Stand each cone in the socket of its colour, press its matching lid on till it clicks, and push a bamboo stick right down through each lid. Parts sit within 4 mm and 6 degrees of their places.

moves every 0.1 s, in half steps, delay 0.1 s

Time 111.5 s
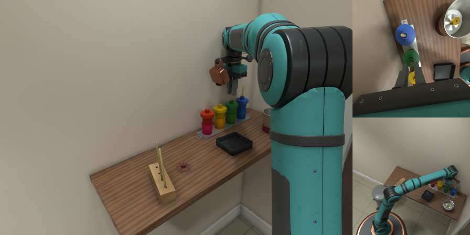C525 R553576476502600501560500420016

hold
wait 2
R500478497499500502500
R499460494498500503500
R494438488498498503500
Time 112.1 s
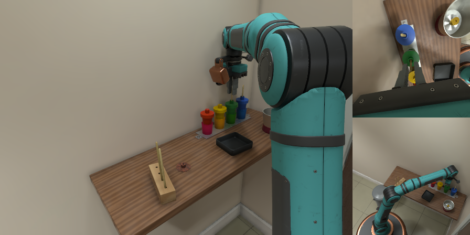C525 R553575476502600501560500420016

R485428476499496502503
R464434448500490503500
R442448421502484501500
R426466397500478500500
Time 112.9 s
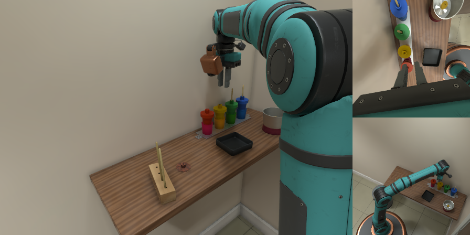C525 R538562455500600500571500430019

R415496383499474501500
R414498381500474500500
R416496381498474501500
R416496381500474500500
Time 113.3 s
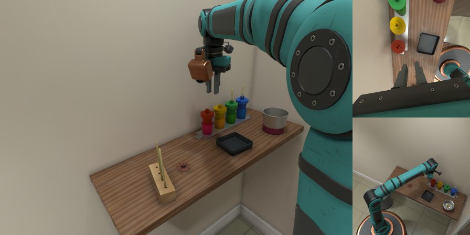C525 R524561436500600500581500441019

R416496383498476501500
R415498383498474501500
R416498382498474501500
R415496382500474500500
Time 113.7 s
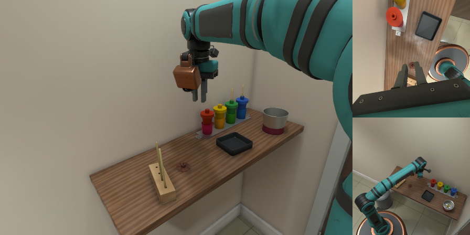C525 R510561417501600500588500453019

R415496381501474502500
R414498382499476503500
R416502383499474503500
R417506385498476501500
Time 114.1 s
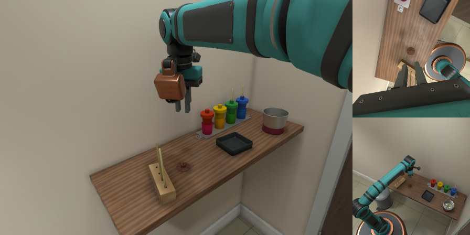C525 R496561398501600501594500467019

R421512388498476501500
R431518405498480501500
R446522426499484502500
R466524452500490502500
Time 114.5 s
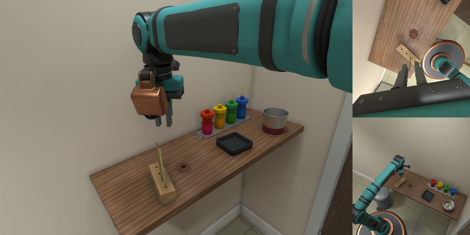C525 R483563380501600500598499480019

R481520473500494502500
hold
R497506496
hold
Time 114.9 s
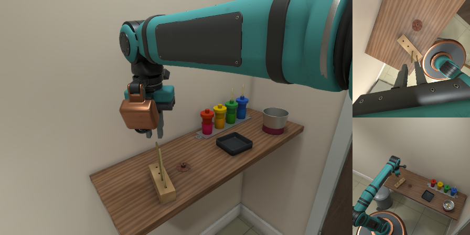C525 R478567374500600501599500485019

hold
R502498498
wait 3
R502498500
hold
hold
R504508499
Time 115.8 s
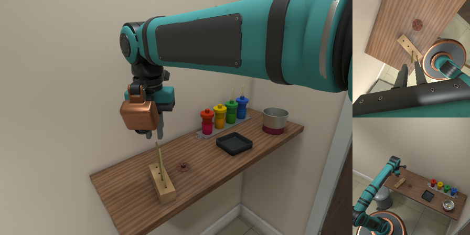C525 R478567374500600500599500485019

R506520501
R508536501
R508544501
R506544499
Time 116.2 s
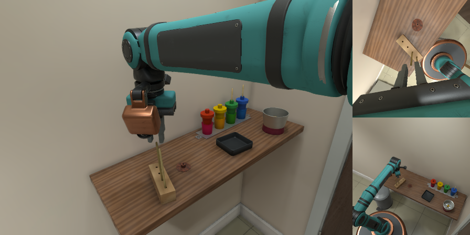C525 R479571374500600500599500485019

R506534497
R504520497
hold
R502502498
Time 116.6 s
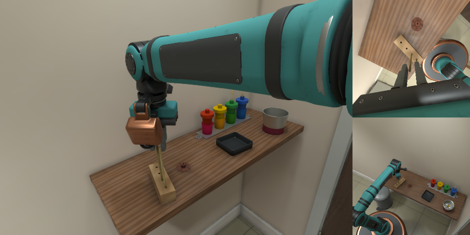C525 R480577374500600500599500485019

hold
R502500500500500500481
R500498500
hold
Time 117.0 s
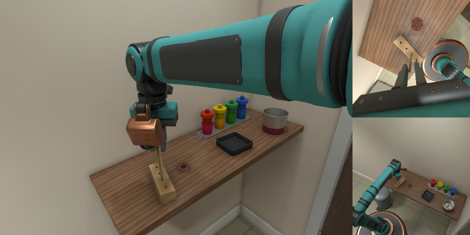C525 R480577374500600500599500485004

hold
R502498498
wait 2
R502480498
R502460498
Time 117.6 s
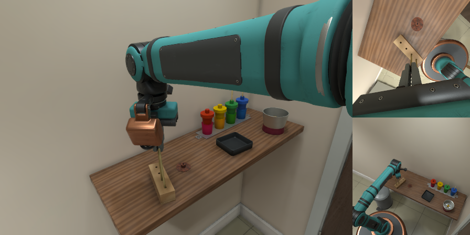C525 R480577374500600500599500485004

R502430500
R505410505
R518410528500506500500
R537422555500514500500
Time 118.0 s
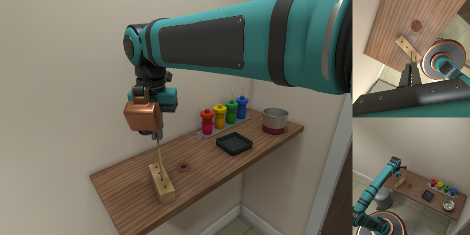C525 R480566374500600500599500485004

R556440584500522500500
R569452601500526498500
R575462611500528498500
R576468615500530498500
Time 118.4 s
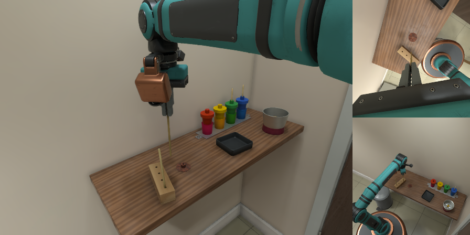C525 R489556388500600500596500474004

R578472617502530499500
R580474616502530499500
R580476617502530499500
R578476617502530499500
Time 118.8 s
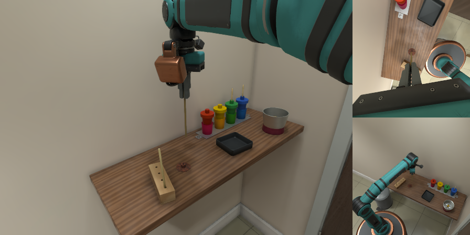C525 R501552407499600500591500458004

R578476618502530499500
R578476617502530499500
R578476617501528497500
R578476616501528497500
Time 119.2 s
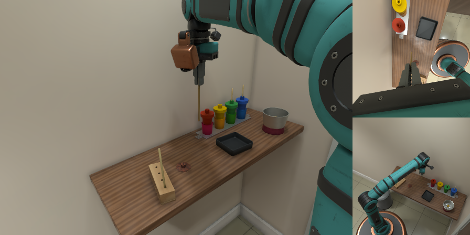C525 R516547430499600500581500441004

R576478615502530499500
R576480616502530499500
R575484615502530499500
R572490611501528499500
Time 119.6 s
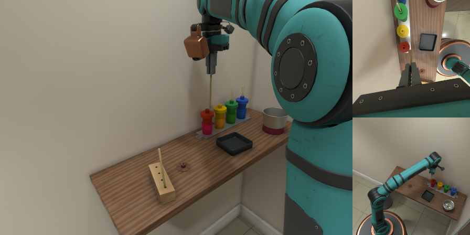C525 R527545447500600500571500430004

R562500594500524500500
R551508572500518500500
R533512545501512498500
R519514525
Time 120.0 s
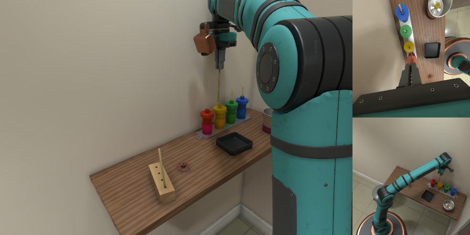C525 R537545462500600499561500421004

hold
R502504501
hold
hold
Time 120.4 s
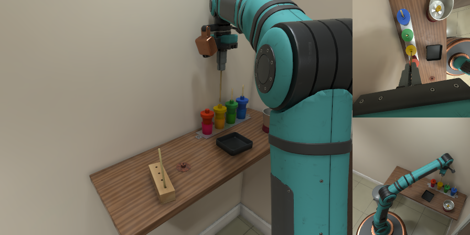C525 R538547465500600500560500420004

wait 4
R499496494
hold
hold
R500504497
R500512497501502498500
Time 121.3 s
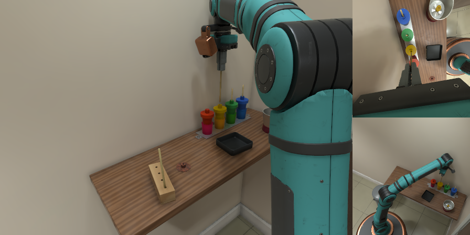C525 R538547465500600500560500420004

R500522497
R498530496
R500546497
R500562497
